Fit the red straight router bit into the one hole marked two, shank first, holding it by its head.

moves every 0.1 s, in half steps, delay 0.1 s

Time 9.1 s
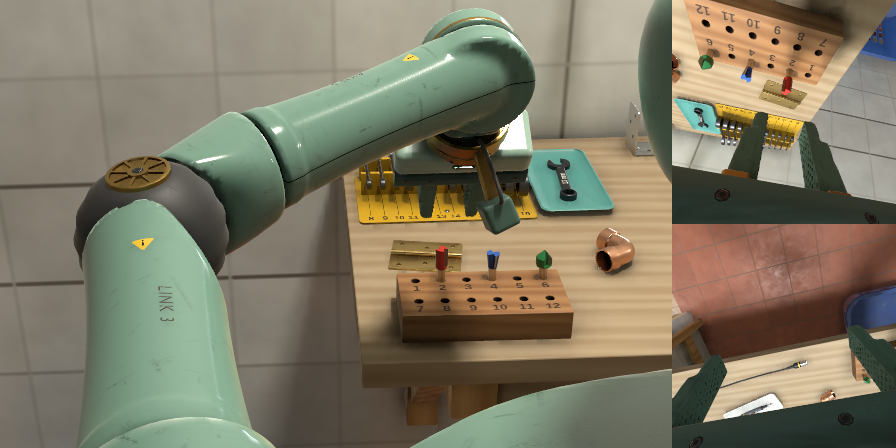C528 R586585431499600500400499496110e642548388 L522616479498581558400500496030e470580400

L499482488
hold
hold
hold
hold
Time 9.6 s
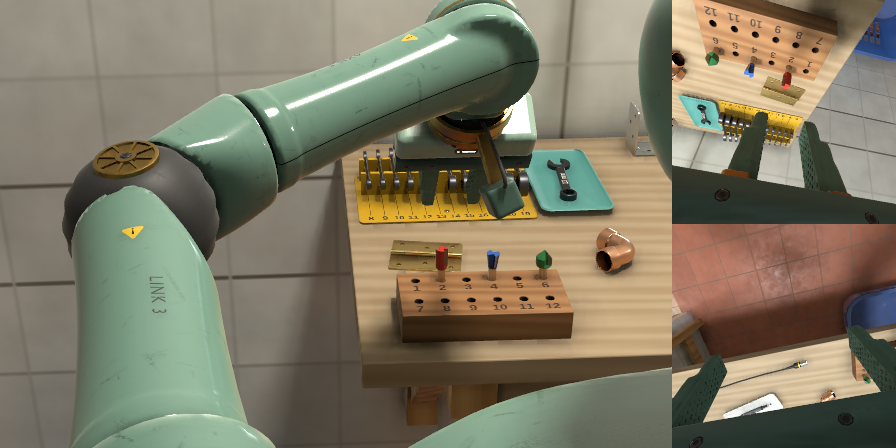C528 R586585431499600500400499496110e642548388 L522613477497582557400500496030e469577399

hold
hold
hold
hold
hold
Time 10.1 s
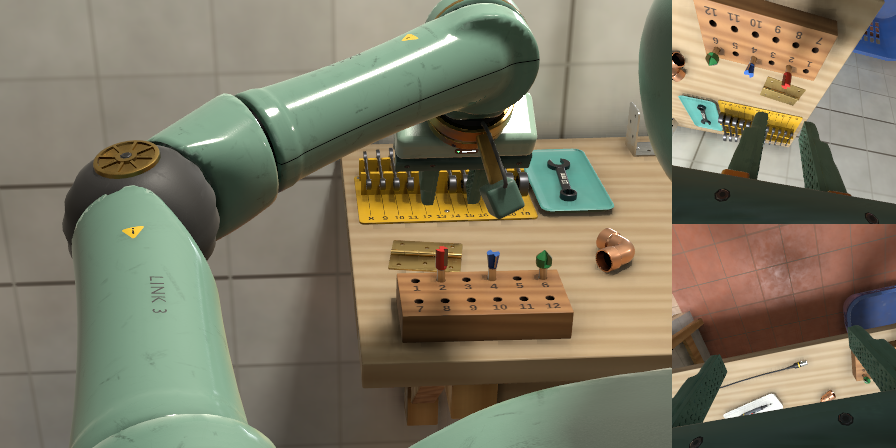C528 R586585431499600500400499496110e642548388 L522613477497582557400500496030e469577399

done
